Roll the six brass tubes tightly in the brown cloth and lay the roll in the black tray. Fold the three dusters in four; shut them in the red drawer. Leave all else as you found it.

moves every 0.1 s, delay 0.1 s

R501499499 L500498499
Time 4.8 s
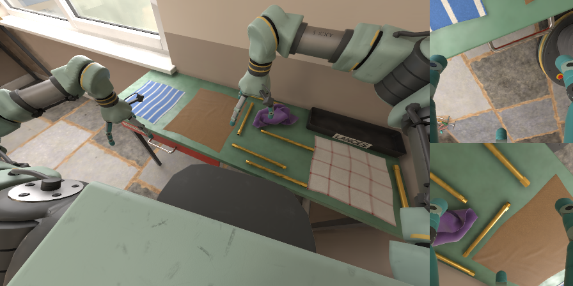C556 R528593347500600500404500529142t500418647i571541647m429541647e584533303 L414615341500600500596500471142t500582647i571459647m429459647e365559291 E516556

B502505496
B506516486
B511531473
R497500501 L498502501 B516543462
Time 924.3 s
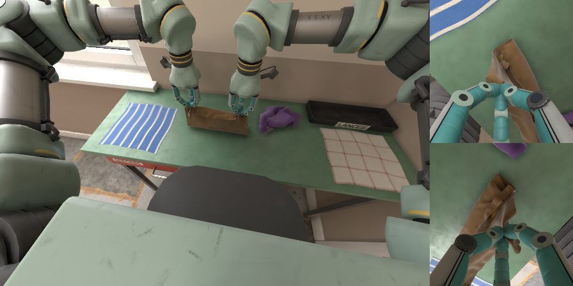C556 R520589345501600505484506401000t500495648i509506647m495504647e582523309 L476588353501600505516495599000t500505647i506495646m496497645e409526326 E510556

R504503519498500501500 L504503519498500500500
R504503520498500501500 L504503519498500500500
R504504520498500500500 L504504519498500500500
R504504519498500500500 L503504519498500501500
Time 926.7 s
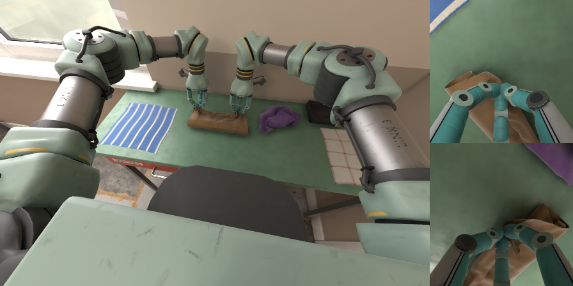C557 R524614370499600491484490402000t500495648i509506647m495504647e564543317 L480613378498600490516510598000t500505647i506495646m496497645e430542335 E510556

R500518492498500501500 L499517492499500500500
R500515491 L499515492499500500500
R500511492 L499511493
R500507494 L500506495
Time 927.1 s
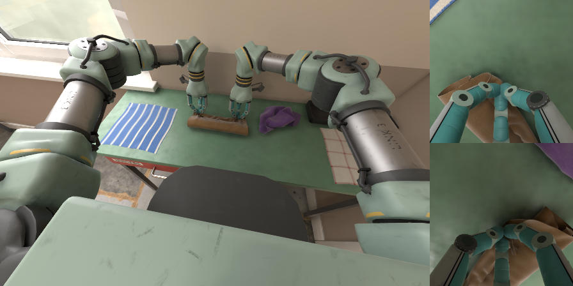C557 R523619368498599489485489402000t500495648i509506647m495504647e565546317 L479619376498599489516511598000t500505647i506495646m496497645e429545335 E510556

hold
hold
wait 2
R500499500501500500500t500529479i466480470m531481469 L500499499501500500500t500472479i470519471m529517473
R501499501502500499500t500510490i482489485m515491485 L500500500502500500500t500490490i486510487m513508488
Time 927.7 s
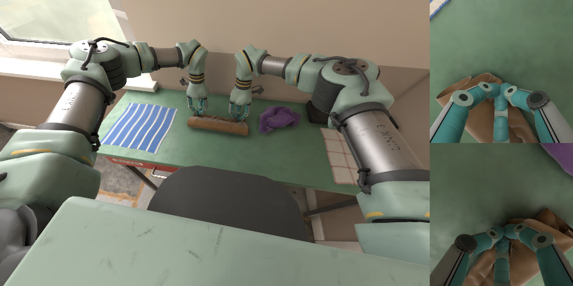C557 R523621367498599489485489402000t500495648i509506647m495504647e565547317 L479620375498599489516511598000t500505647i506495646m496497645e429546335 E510556

R501499501504500499500t500489498i503501497m492504497 L501501501504500500500t500511497i507497498m492495499
R501500501505500499500t500486498i511506500m484509500 L501501502504500499500t500516500i515492501m484490502
R501500501505500499500t500480500i513508501m482511501 L501501502505500499500t500518501i517490503m483489503
R501500502505500500500t500486501m486508502 L501500502505500499500t500512502i512493503m488493503
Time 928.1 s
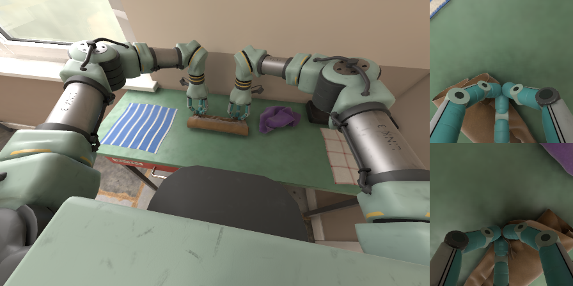C557 R523621368499600492485492402008t500488645i511506645m490505644e566547317 L480621376499600492516509598007t500513645i510495644m490495644e428547335 E510556

R501500502505500499500t500494501i505503501m495503501 L501500502505500499500t500505500i505497501m495497501
R501500502505500500500 L501500502505500500500
R501500503i499500500 L502500503
R502499505m501499500 L502500505502500500500
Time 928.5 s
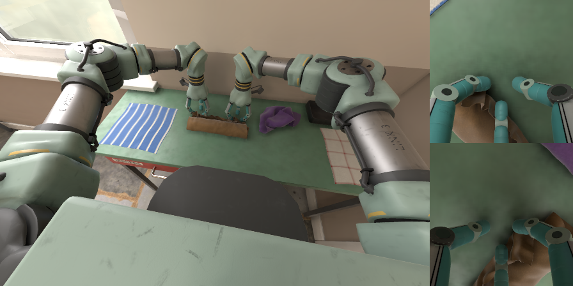C557 R523622369500600497484497401034t500475646i522513647m478513647e568547317 L480621377500600497516503599033t500525647i521488647m479488647e427547334 E510556

R503499509 L502499509
R503499512 L502499513
R503499515 L503498515
R503499515 L503498515
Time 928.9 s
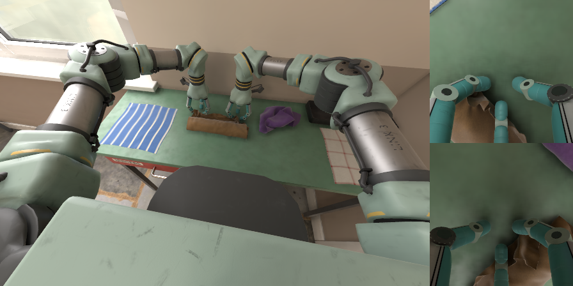C557 R524622372499600498484498401033t500476647i521513647m479512647e566548317 L480622380500600498516502599033t500525646i521488647m479488647e428548335 E510556

R503497515 L503497514
R503495513501500499500 L502495513501500500500
R503492510502500499500 L501492511502500500500
R504488508503500499500 L499488509503500500500
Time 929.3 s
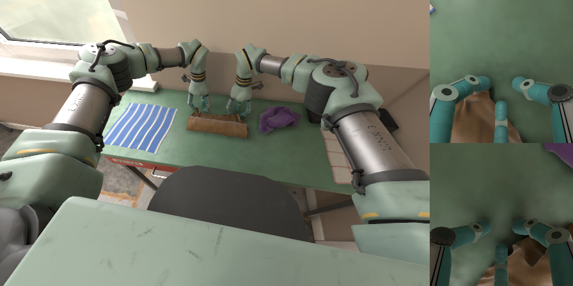C556 R525621375499600498484498401033t500476647i521513647m479512647e561548315 L481621383500600498516502599033t500525646i521488647m479488647e432547334 E510556

R504485506 L499485507504500499500
R504483505504500500500 L498483506
R504485503 L498485504503500499500
R503488502503500500500 L499488503502500500500
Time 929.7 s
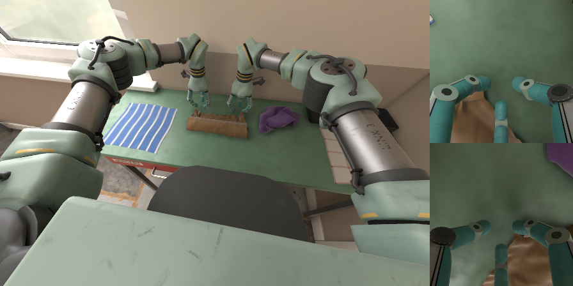C556 R526617378500600501484501401033t500476647i521513647m479512647e559546316 L481617386500600501516498599033t500525646i521488647m479488647e433546334 E510556

hold
L500495500
hold
hold
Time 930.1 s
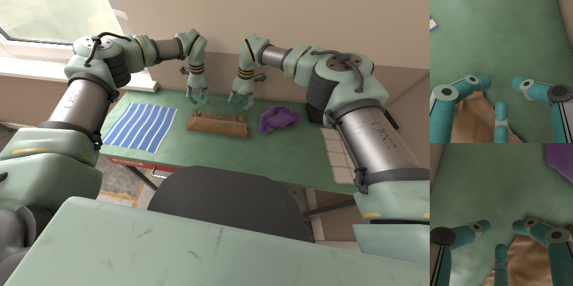C557 R526615381500600503484503401033t500476647i521513647m479512647e561545318 L480615389501600503516497599033t500525646i521488647m479488647e432545335 E510556

R501498498
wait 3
R501498498
hold
hold
R499494495t500492500i507504500m493504500 L496494497
R497490492t500483500i515508500m485509500 L491489495
